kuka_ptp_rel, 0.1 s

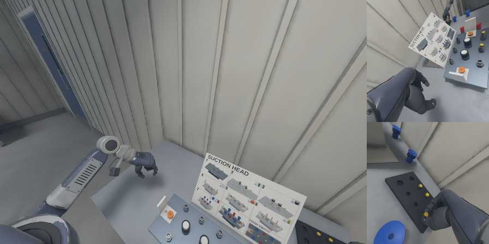R joints 91 45 -65 52 74 -57 -62, 395 -591 34, 0 0 -100, 100 8 0, 2, tips 15 34 125, 16 57 126, 6 44 74, -10 40 66, -22 39 60. L joints 78 56 -72 102 84 -85 -44, 423 272 242, 0 0 -100, -50 87 0, 22, tips 15 -21 124, 15 -73 125, 6 -43 74, -10 -40 66, -21 -39 60. Torso joints 732. Base. Camera 119 22 765, 82 21 -54, 25 -97 0

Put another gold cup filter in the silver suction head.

R: PTP_REL {A1 0.48, A2 0.15, A3 -0.08, A4 1.12, A5 -0.40, A6 -0.60, A7 0.87}
R: GRIP(0.0)
R: SET_thumb({thumb_x -0.1, thumb_y 2.4, thumb_z -0.9})
R: SET_index({index_x 0.0, index_y -2.5, index_z -1.0})
L: GRIP(21.7)
